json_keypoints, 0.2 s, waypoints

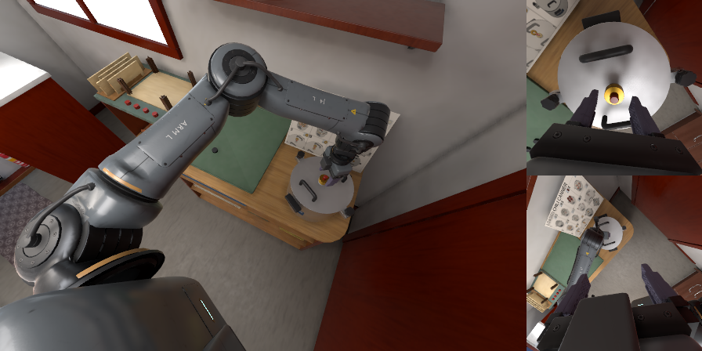R 450 -13 745, 16 11 -98, -31 -94 -16, 94. L 573 100 218, 0 0 -100, -54 -84 0, 56. Base. Head 47 63. Camera 203 46 790, 31 33 -89, 73 -68 0
{"right": {"points": [430.4, -25.8, 862.8, 467.8, 40.6, 754.0, 432.2, -66.2, 736.2]}, "left": {"points": [573.0, 100.6, 338.2, 552.2, 68.6, 218.2, 593.4, 132.2, 218.1]}, "base": [0.0, 0.0, 0.000], "head": [0.818, 1.098]}

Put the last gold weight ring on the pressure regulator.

{"right": {"points": [430.1, -25.4, 863.6, 466.9, 41.3, 754.8, 432.3, -65.8, 737.0]}, "left": {"points": [573.1, 100.3, 377.0, 552.2, 68.5, 257.1, 593.8, 131.8, 257.0]}, "base": [0.1, 0.4, 0.000], "head": [0.808, 1.099]}
